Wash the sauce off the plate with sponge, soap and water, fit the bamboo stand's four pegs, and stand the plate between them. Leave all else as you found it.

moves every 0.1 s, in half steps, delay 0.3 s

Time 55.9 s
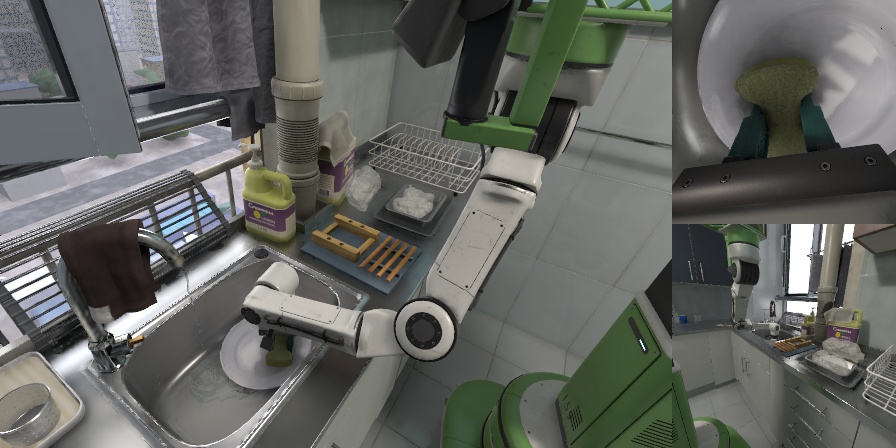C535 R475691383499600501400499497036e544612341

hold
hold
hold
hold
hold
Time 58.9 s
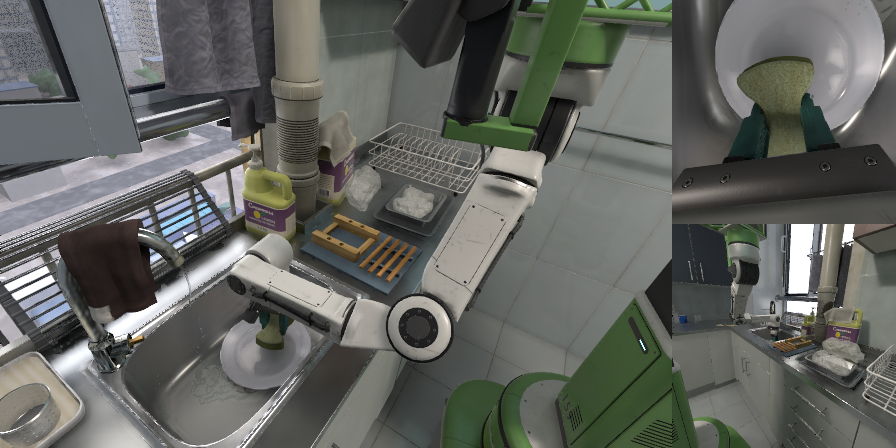C535 R471670384500600500403499525036e539604334

R481388547500538500500
R475402559500528500500
R462426572499518498500e426450543
R445454586500502500500e421458568
R433476597500490500500
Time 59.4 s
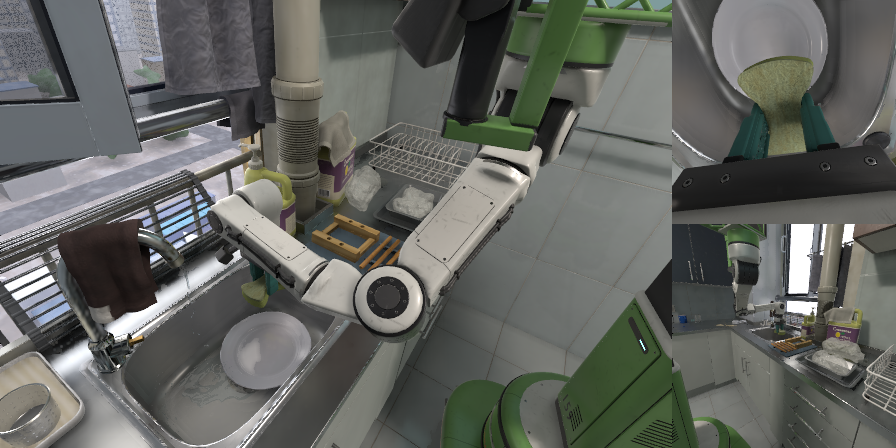C535 R466642393499600500421499562036e525590333

R428492600500486500500
R428502597500486500500
R438520586501486502500
R449540571499490503500
R464554546
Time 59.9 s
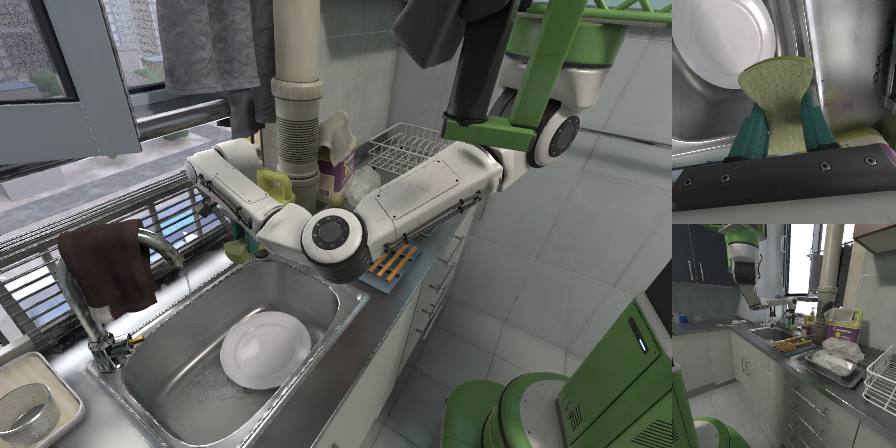C535 R450633417501600500420501560036e505580352

R476556529
R487552513501498502500
R493542507
R497528502
R498516501501500502540
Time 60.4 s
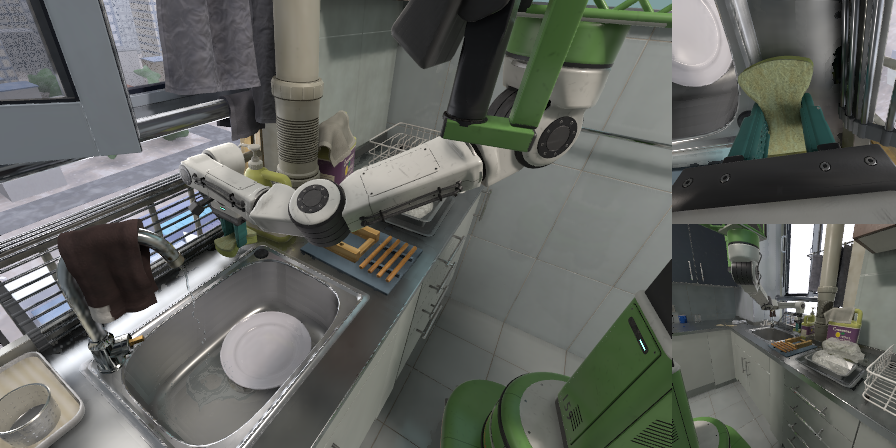C535 R440644432500600499417500556036e498579373

R500508500500500500540
R500506500500500500540
R500502500500500500536
hold
hold
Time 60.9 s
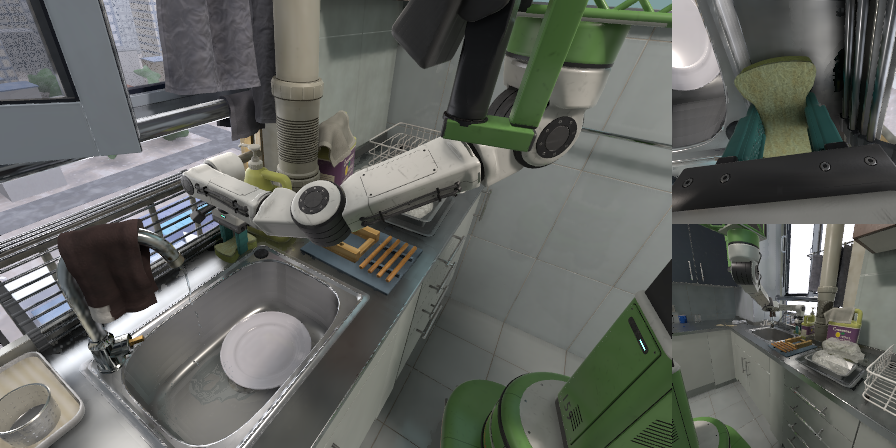C535 R439649432500600500417500555051e499581376

hold
hold
hold
hold
hold
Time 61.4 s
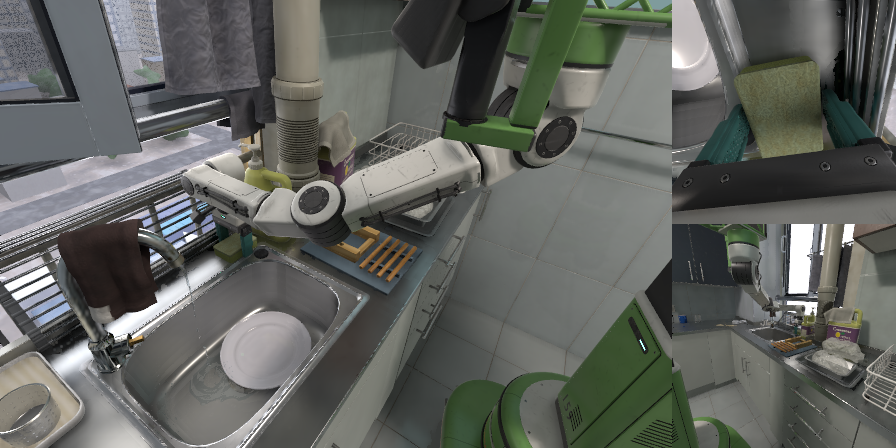C535 R439649432500600500417500555080e499581376

hold
R500490500
R502476499
R502454496e493480483
R506438491500500500460e492474474
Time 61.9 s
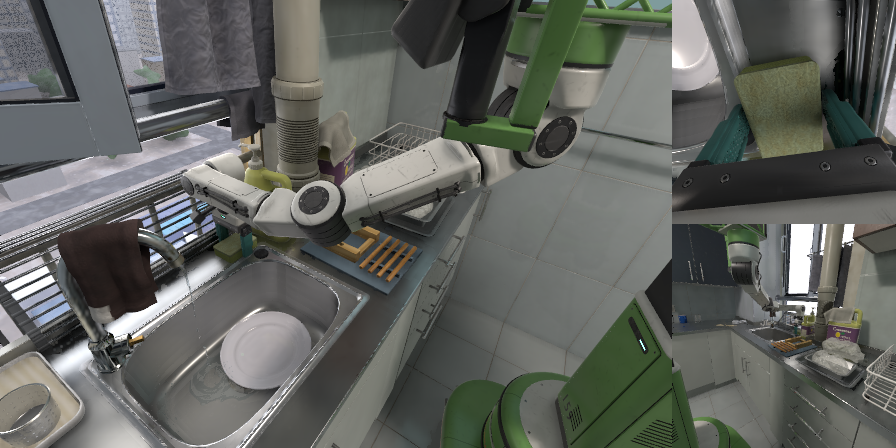C535 R439649432500600500417500555080e499581376

R515428473500500500460
R528430452500500500460
R543446427498504501500
R554468412495510503460
R561500405491522508460
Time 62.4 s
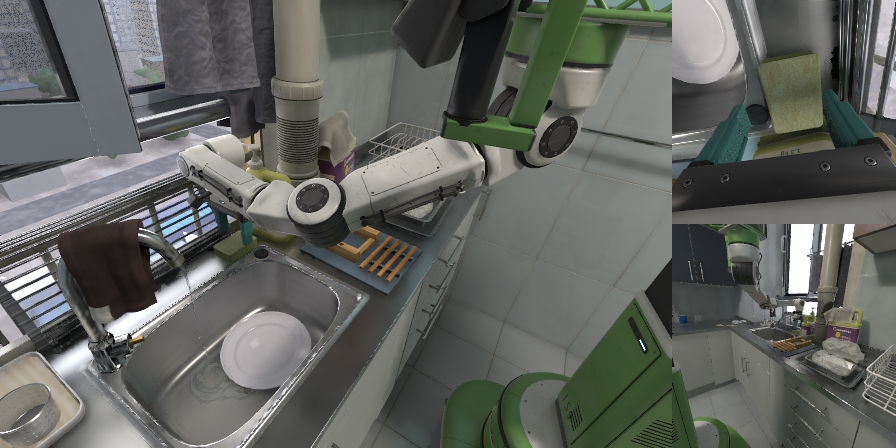C535 R441635428499600500417499555079e498577370

R564528403486534515460e558518397
R566546404481542518460e567516399
R565554407480546521461e574514403
R562562417482544517500
R553572428484538516500
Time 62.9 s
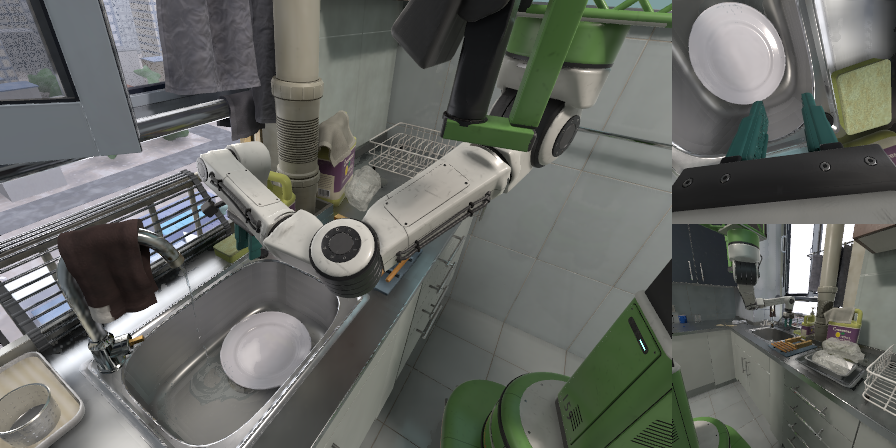C535 R456633405489599493429497570034e508580345

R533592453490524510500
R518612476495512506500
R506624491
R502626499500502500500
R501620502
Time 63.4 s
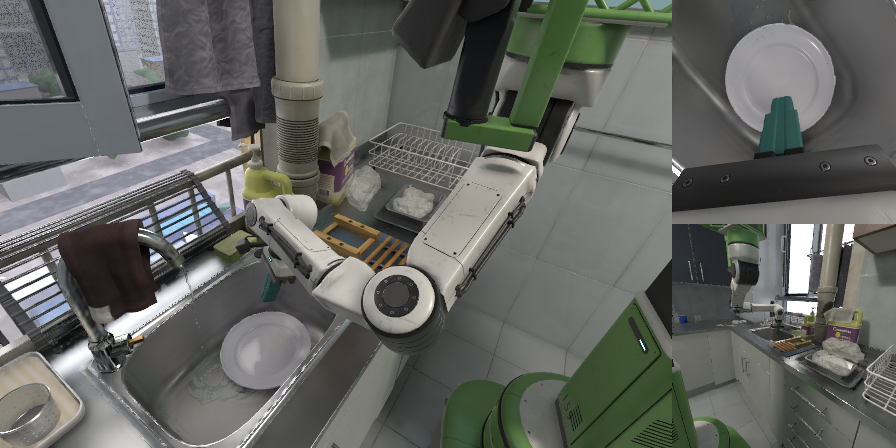C535 R468653387473595486454500589000e527584325

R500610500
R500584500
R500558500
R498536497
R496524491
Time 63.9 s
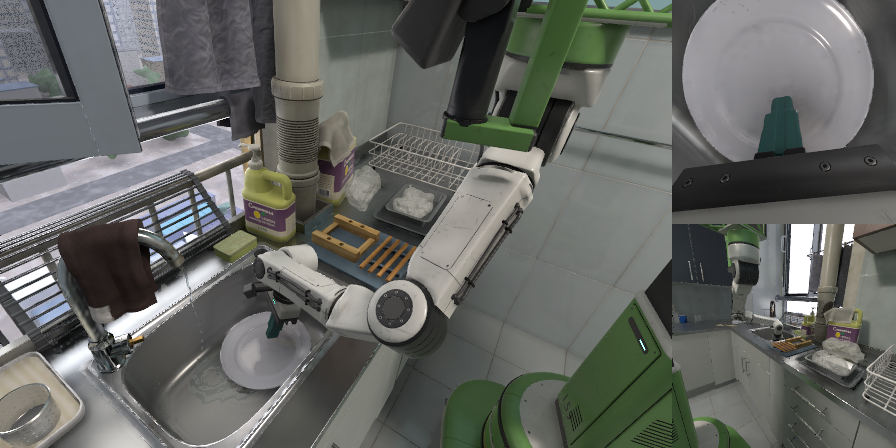C535 R469685387472595486456500590000e532597332

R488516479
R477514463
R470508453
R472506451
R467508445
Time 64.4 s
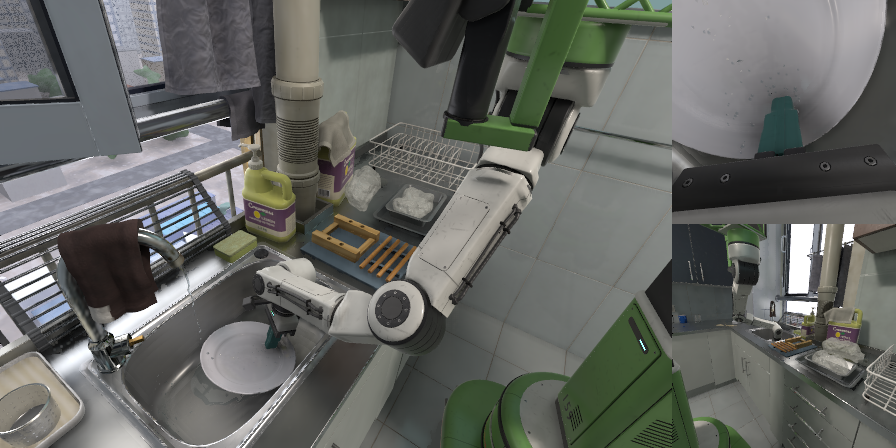C535 R467692384472595487456499590000e532600335

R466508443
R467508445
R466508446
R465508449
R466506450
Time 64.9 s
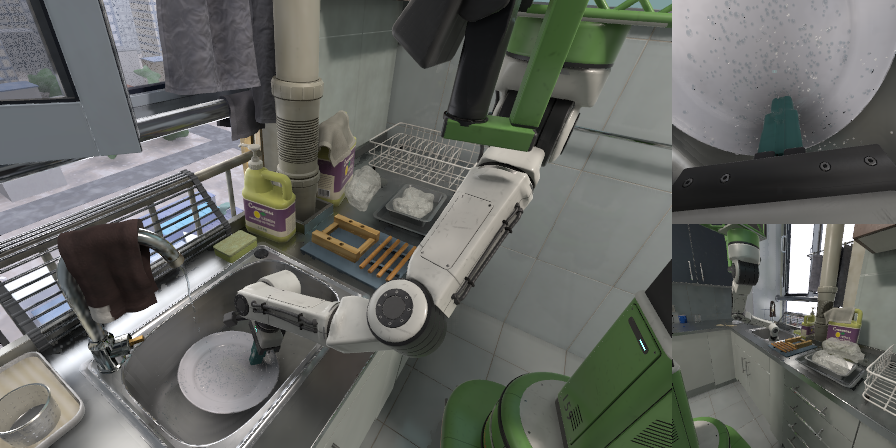C535 R459691372472595487456499590000e531597332

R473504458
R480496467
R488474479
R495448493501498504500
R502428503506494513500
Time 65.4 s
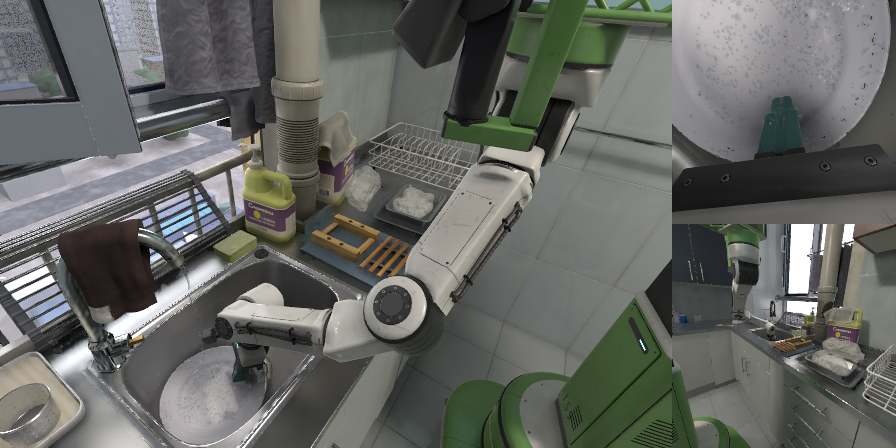C535 R452691361473595487456500590000e530594331

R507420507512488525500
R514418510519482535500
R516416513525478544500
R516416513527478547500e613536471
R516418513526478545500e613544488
